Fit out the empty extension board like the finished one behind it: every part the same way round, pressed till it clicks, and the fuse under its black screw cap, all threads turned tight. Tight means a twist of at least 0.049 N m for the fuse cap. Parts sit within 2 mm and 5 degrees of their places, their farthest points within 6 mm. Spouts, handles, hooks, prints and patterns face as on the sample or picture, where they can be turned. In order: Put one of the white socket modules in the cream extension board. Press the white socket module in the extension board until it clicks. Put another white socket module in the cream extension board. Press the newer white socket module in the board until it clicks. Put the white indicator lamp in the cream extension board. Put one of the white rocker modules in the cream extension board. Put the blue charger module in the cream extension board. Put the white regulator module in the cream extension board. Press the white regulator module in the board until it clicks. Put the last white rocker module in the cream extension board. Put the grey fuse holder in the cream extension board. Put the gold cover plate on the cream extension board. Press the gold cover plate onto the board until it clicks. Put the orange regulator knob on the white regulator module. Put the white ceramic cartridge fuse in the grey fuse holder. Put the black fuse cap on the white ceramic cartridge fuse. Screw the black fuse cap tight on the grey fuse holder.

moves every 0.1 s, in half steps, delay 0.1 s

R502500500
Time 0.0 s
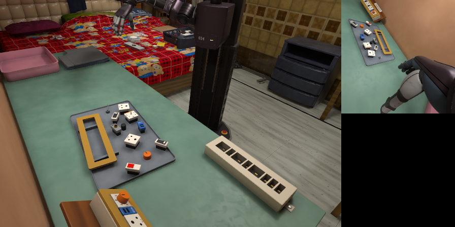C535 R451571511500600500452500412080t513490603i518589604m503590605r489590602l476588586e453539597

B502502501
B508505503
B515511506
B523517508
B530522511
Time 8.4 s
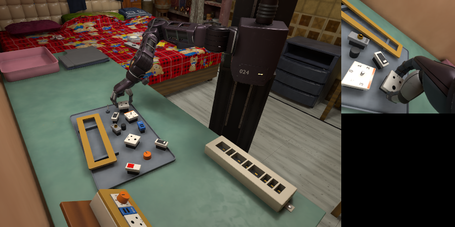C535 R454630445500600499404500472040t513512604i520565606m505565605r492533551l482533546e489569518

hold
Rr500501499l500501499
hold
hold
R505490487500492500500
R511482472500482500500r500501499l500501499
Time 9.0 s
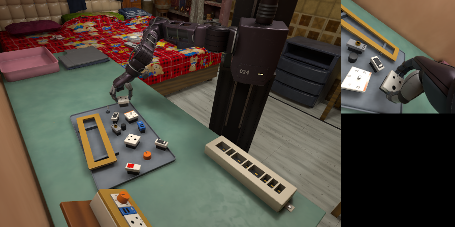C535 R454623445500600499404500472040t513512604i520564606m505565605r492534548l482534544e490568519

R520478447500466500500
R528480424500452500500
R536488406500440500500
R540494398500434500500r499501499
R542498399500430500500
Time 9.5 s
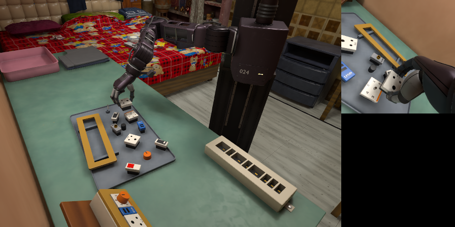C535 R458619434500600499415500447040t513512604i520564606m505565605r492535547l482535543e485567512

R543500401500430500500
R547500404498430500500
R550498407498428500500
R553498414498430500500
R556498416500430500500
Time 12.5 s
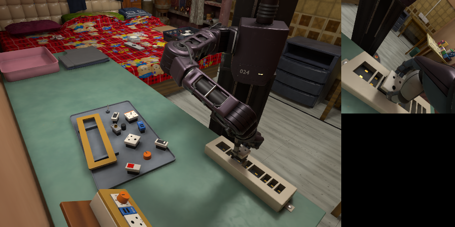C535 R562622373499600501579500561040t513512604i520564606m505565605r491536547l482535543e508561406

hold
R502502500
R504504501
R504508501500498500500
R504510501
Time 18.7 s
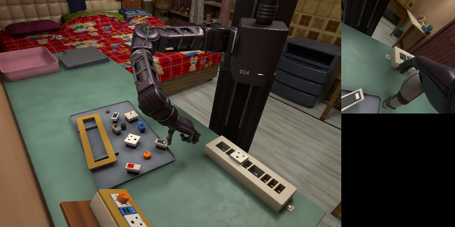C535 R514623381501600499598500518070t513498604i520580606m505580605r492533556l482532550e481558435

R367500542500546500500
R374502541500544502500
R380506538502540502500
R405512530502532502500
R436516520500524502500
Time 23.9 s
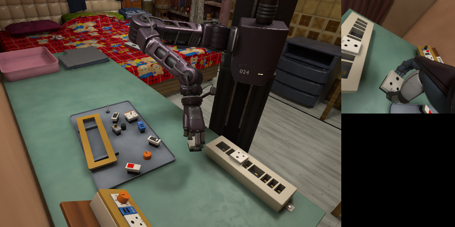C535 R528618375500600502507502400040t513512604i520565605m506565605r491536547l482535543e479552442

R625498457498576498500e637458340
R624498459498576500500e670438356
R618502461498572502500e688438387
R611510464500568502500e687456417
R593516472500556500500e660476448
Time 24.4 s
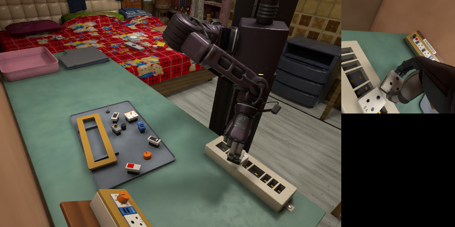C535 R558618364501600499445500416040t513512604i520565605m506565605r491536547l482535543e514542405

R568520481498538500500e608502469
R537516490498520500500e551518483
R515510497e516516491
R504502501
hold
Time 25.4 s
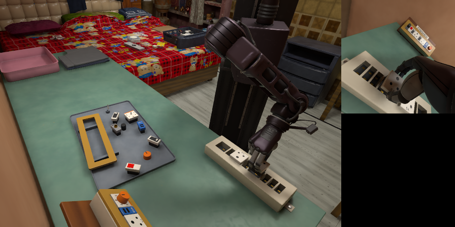C535 R573623360501600499422500437040t513512604i520565605m506565605r491536547l482535543e538542397

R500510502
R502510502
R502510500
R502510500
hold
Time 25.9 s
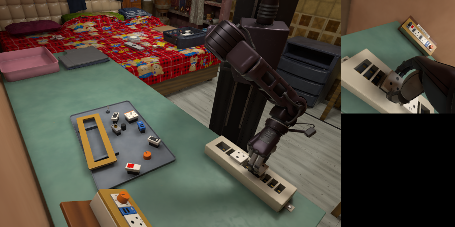C535 R573626360501600499422500438040t513512604i520565605m506565605r491536547l482535543e539544396

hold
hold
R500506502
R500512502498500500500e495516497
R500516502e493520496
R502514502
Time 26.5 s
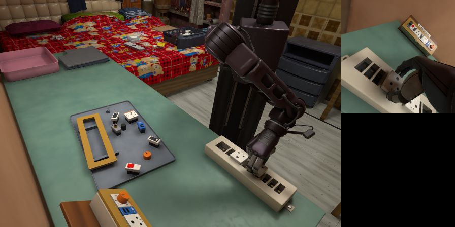C535 R573628360501600498422500437040t513512604i520565605m506565605r491536547l482535543e539546396

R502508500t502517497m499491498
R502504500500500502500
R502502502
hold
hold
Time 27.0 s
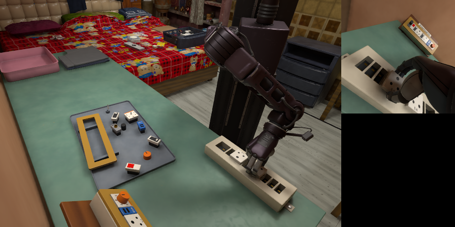C535 R573629360500600498422499438040t513512604i520565605m505565605r491536547l482535543e538548395

R502500500t501509499i499496499m500495499
R502496500t499500500i500499500m500500501
R502482502t500498500i500502500m500502500
R503470503t500496500i500504500m500504500e501472506
R514476511t500494500i500507500m500507499r500500501l500500501e513472505
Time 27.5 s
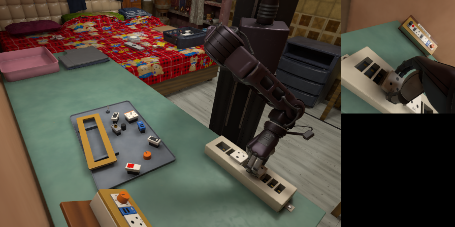C535 R573627360500600498422499438044t513510604i520567605m505566605r491536547l482535543e538547396

R526490520502500500500t500496500m500506500r500498505l501498503e524482501
R532500524504500501500r500499504l500499503e531492499
R532504524t499500500m500501500r500498503l501498503e529494498
R521508515r500500504l500499504
R508512508
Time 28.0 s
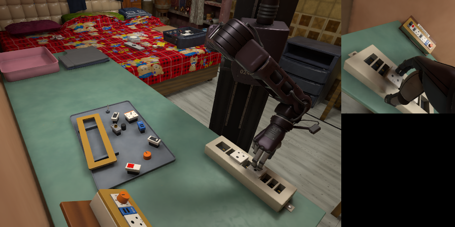C535 R579626364500600500422500437054t513506604i520573605m505573605r492534551l482533546e544543396

R502516502
R500520502r500500502l501500501
R502524500m500500501l501500501
R500528500
R500530500
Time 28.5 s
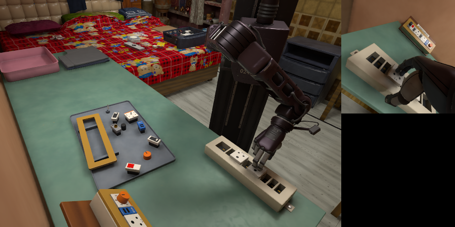C535 R579627365499600498422498438054t512506604i520573605m505573604r492534555l482533549e546544395

R500526500
R500508500i499500501
R500488500m501501502
R500486500m501500502
Rm500500501
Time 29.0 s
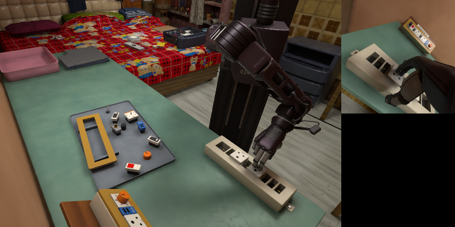C535 R579627365499600498422498437054t512506604i520573606m505573605r492534556l482533550e546544396

Ri501500500m500499500
hold
Rm500500499
R492496500500498500500t500504500i500497499m500497499
R477488501500496500500
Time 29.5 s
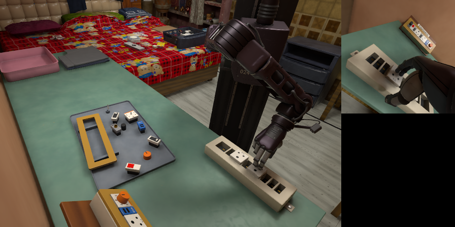C535 R579625365500600500422500437054t512506604i520572606m506572605r492534556l482533550e544543396

R449484501500490500500t500503500i500501500m500499500e454474514
R416484499500482500500t500508500i500498501m500496500r500500499l500500499e429462525
R387488499500476500500t500501500i500499500m500499500r500499500l500500501e406462536
R369494499500474500500t500499500r500499500l500500501e385472548
R361498499500472500500r500500501e369490560
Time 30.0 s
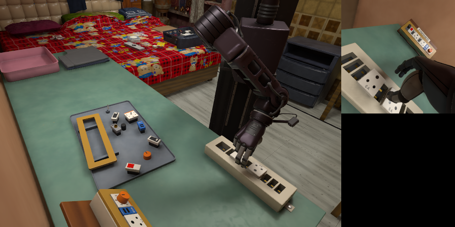C535 R564623364500600500430500429043t513513604i520569606m506568605r492534555l482533550e531537400

R361498497500470500500e352522575
R363500498500470500500r500501500e344552592
R361500497500472500500e352572608
R359500497500472502500e375578617
R357498498500472502500e404568616
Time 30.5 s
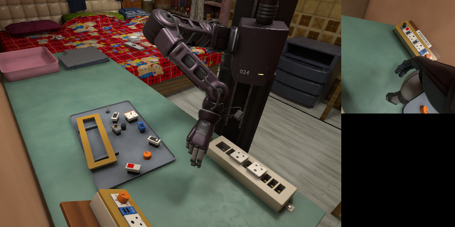C535 R525622363501600500452501412047t512510604i520569605m506569605r492534556l482533551e494544421

R357498498500470502500e428558611
R359500499500470502500e453536590
R365502498500472502500e470524567
R376504496498474502500e482524543
R400510498498478502500e490518526
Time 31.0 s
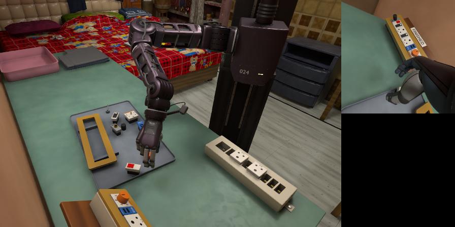C535 R489623362501600500475501403047t512510604i520569605m506569605r492534556l482533551e477556445

R431514499500484502500e496516509
R463510500500490502500e500506502
R486506499e500504500
hold
hold
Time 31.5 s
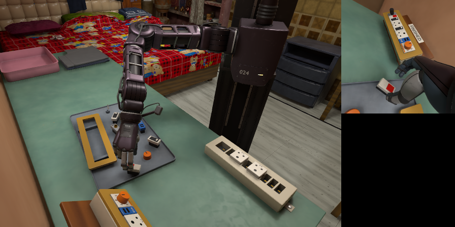C535 R476625362500600500485500401047t512510604i520569605m506569605r492534556l482533551e476559448

hold
R504512501t500505500i500495500m500495500
R505524503
R505532503502502500500t500505500i500495500m500495500
R504530501t500504500i500495500m500495500
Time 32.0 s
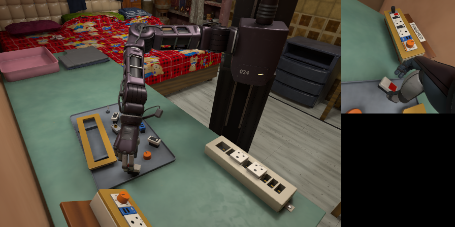C535 R476629362500600500484500401039t512514604i520565605m506565605r492534556l482533551e476560447

R502524500t500504500i500495500m500495500
R502516500t500504500i500495500m500495500
Rt500504500i500496500m500495500
R502502500t500504500i500496500m500495500
Rt500504500i500496500m500495500
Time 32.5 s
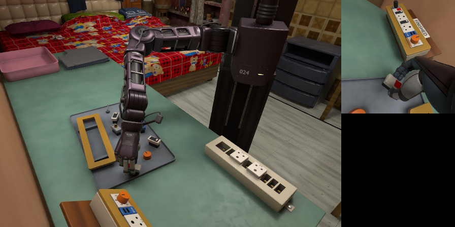C535 R476633362500600501484501401026t513519605i520558605m506557605r492534556l482533551e477562446

Rt500504500i500496500m500495500
Rt500505500i500496500m500495500
R503498503t500499500i500495500m499500500
Rt500502499i500499500m500499499l500500499
Rt501509498i499498499m500496498r500500499
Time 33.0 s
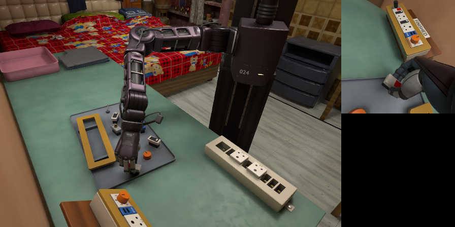C535 R476633362500600501484500401020t513521605i520553606m505553606r492534556l482533551e477562446

R502498500t501516495i499496498m500493497r500500497l500500498
Rt501518495i499493498m499492497l501500498
Rm499491497l501500498
R502490500i499492498r500500498l501500498
R502476500r500500498
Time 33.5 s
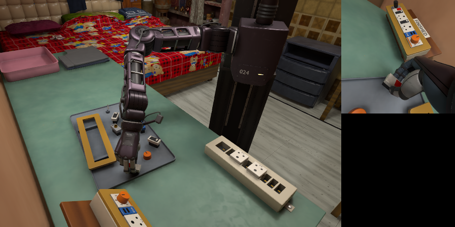C535 R476633362500600501484501401017t513524604i520554605m505553605r492534553l483533548e477562446

R502460500r500500498l500500498
R502452500
R504460501r500500498l500500498
hold
R502494500
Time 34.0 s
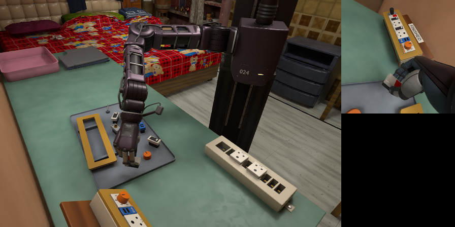C535 R476625362500600500484500401017t513524604i520553605m505553605r492534550l482533545e476559448

Rr500501498l500501499
R502498500
R506496501
R516488500500496502500
R536478496500492502500
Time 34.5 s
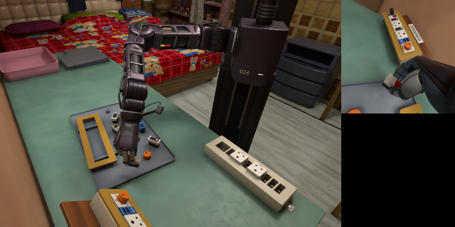C535 R477624362500600501484501401017t513524604i520553605m505553605r492535548l482534544e476559448

R569468493500484500500m500491496r500501499l500501499e503482495
R601466488500478500500e508474483
R624476485498472500500e514478466
R637490484498468500500
R641498483500466500500
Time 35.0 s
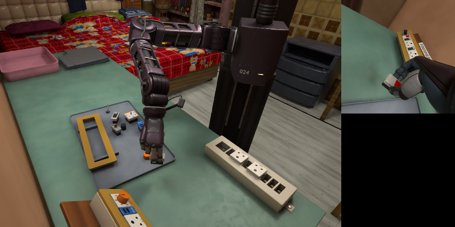C535 R498618359499600499502499400017t513524604i520553605m506553605r492535547l482535543e478555445

R643498483500466500500
R643498483500466500500e536492432
R643500483498466498500e543494428
R643500483498468498500e549492427
R641500483498468500500
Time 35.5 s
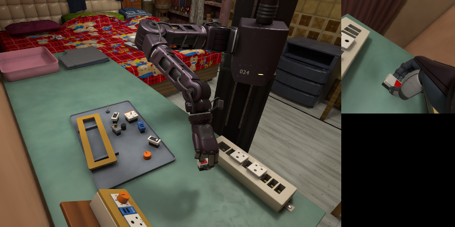C535 R534618354500600499531499405017t513524604i520553605m506553605r492536547l482535543e486553429

R641498483498466500500
R641498483498466498500
R635500484500468498500e577500431
R626500486498470500500e580500438
R603508489498476500500e568506452
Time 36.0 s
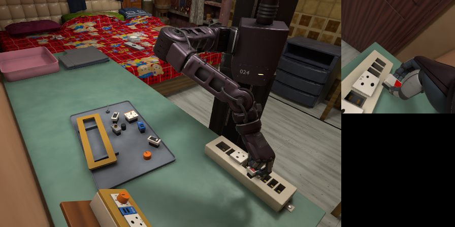C535 R569618350501600499556499417017t513524604i520553605m506553605r492536547l482535543e503553410

R574516492498484500500
R540520497500492500500
R516518500500496500500
R504512501
hold
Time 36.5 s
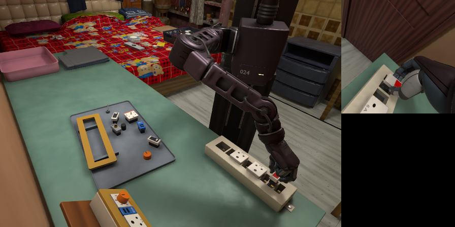C535 R582622348501600498565498424017t513524604i520553605m506553605r492536547l482535543e514555402

hold
hold
R502502502498502500500
R500506502498502498500
R500508502500502498500
R502508500
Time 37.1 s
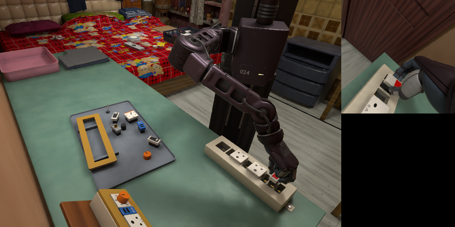C535 R582623349501600498564497423017t513524604i520553605m506553605r492536547l482535543e514557402

R502510500
R502512500
R502510502
R502508502
hold
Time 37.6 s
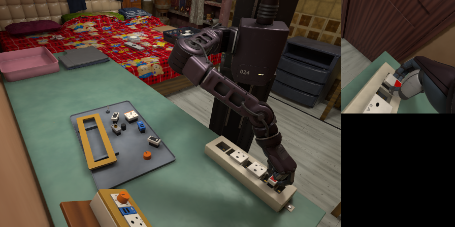C535 R582625348502600498564497423017t513524604i520553605m506553605r492536547l482535543e514559402

R502502500
Rt502515495r499501500
hold
hold
R502508500
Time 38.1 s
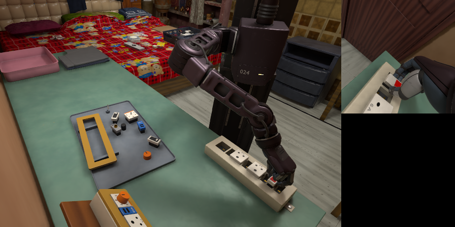C535 R582626348502600498564497423017t513523604i520553605m506552605r491536547l482535543e514559402

R503514503
R502518502
R502516500
R502512500
hold
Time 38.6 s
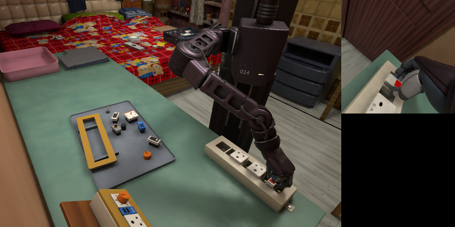C535 R582629348502600498564497423017t513523604i520553605m506552605r491536547l482535543e514561402

hold
R502504500t501512497i499495498m499494498
R502496500t500504499i500498499m500498499
R502482500t500499500i500501500m500501500
R500468502t500497500i500503500m500503500
R496472509502500502500t500496500i500505500m500505500
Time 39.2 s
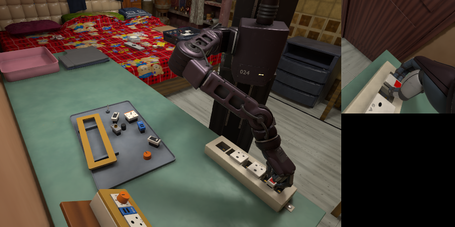C535 R582627348502600498564498423020t513521604i520554605m506554605r491536547l482535543e514560402

R490486516505500505500t500495500i500507500m500507500r500498502l500500502
R487500520508500508500t500497500i500505500r500499502l500499503e497482503
R487504520508500508500t500499500r500498505l501498505e500484502
R495510513r500500504
R498518508503500503500r500500502l500500503
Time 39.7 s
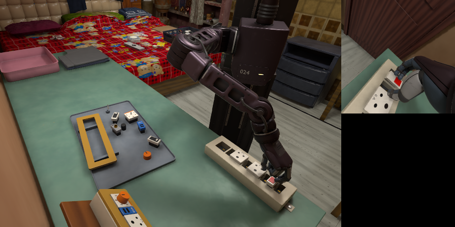C535 R579624352497600503564504423033t513517604i520565605m506561605r491534551l482533547e513556403

R499522504i500495500r500500502l500500501
R497528503i499494500l500500502
R497532503i499493500r500500502
R499528504i499491499m499500501
R497530505i499491499r500500501
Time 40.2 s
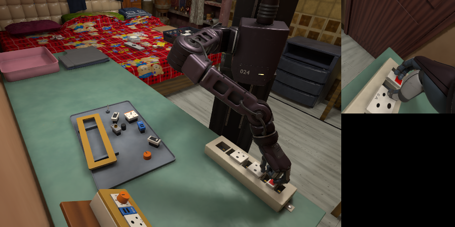C535 R579627352498600502564503423033t513517604i520566606m505560604r491534554l482533550e513557403

R497526505i499490499
R495508505m500502502
R495490505i499489499m500503502
R497486505i499488499
R499490504i500491499m500501500
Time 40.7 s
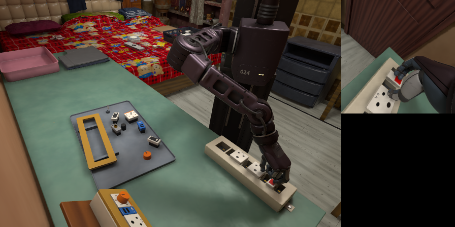C535 R579626352497600503564505423030t513517604i519559605m505562606r491534555l482533550e513557403

Ri501503500m500499499
Ri501506500
Ri500506501
hold
R500498502t500494500i500508500m500506500
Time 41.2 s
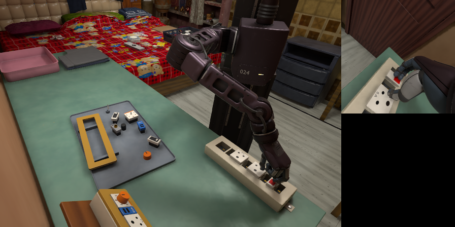C535 R578625352496600504564505423031t513517604i520560605m505561605r491534555l482533550e513556403

R490494508500498500500t500482500i500518500m500518500
R474490515500496500500t500482500i500518500m500518500e473484519
R447486527498494500500
R421488541498490500500
R398492553498486498500
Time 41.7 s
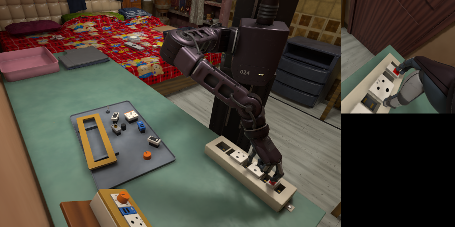C535 R571623356497600503566504425068t513499604i520580606m505580605r491534555l482533550e507554407

R386498558500486498500
R380498559500484498500e415504595
R380500559500484500500e424506602
R382500559498484500500
R382500559498484500500
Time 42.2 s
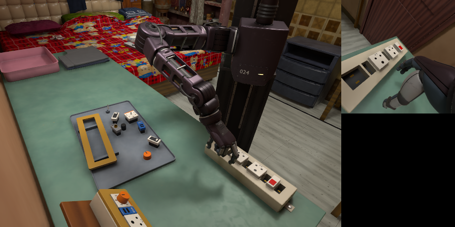C535 R541623370498600501575503434069t513498604i520580606m505580605r491534555l482533550e486554428

R379500561500484498500
R380500559500484500500
R378500558500484500500
R382500557500484500500e486510579
R390506553500486500500
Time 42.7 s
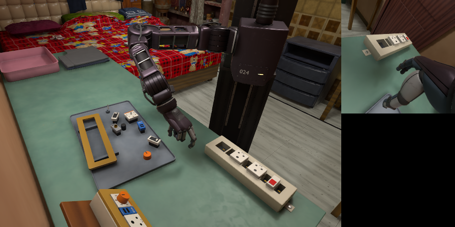C535 R510623385499600500584500445069t513498604i520581606m505580605r491534555l482533550e474562455

R403510546500488500500
R431514533500490500500
R456514521
R479510510
hold
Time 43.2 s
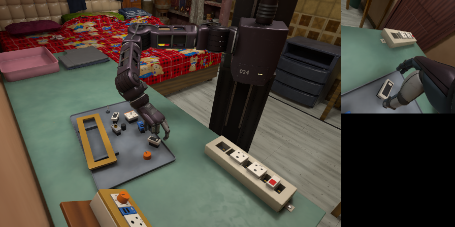C535 R491625394500600499588499452069t513498604i520581606m505580605r491534555l482533550e473564466

R502500500
hold
hold
R502512500500498500500t500507500i500496500m500495500
R502524498
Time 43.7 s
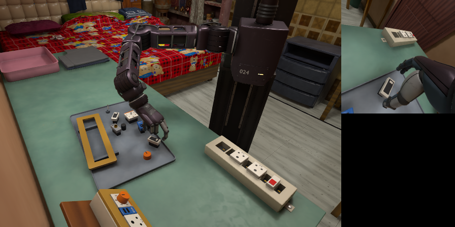C535 R491626394500600499588500452069t513498604i520581606m505580605r491534555l482533550e473564466

R502532498t500506500i500496500m500495500
R502530498502500500500t500506500i500496500m500495500
R502522500t500506500i500496500m500495500
R502516500t500506500i500496500m500495500
Rt500505500i500496500m500495500
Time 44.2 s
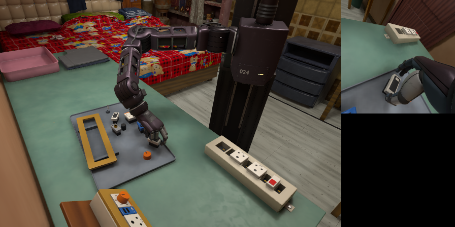C535 R491633394500600501588500453051t513509604i520573606m505572605r491534555l482533550e473566464

Rt500504500i500496500m500495500
Rt500504500i500496500m501495500
Rt500499500i500496500m501500500
Ri500495500
Ri500495500
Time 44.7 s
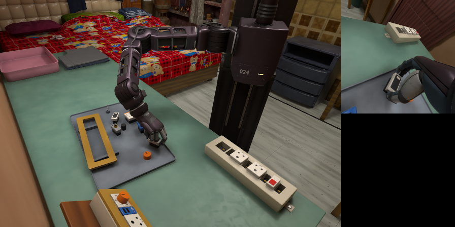C535 R491633394500600500588500453044t513511604i520568606m506568605r491534555l482533550e473566464

Rt500502500i500499500m500499500
Rt500509499i500498499m499496499l501500499
Rt501516498i500495499m499493499r500500498l501500498
Rt501518497i499492499m500492498
Rr500500498l501500498
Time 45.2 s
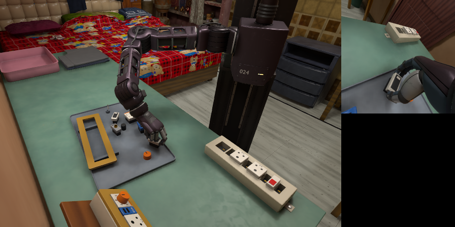C535 R491633394500600500588500453041t513513604i520566605m505567605r491534554l482533549e473566464

R502490500i499490499m500491498r500500498l501500498
R502476500r500500498
R502462500r500500498l500500498
R502454500
R502462500t501517497r500500498l500500498
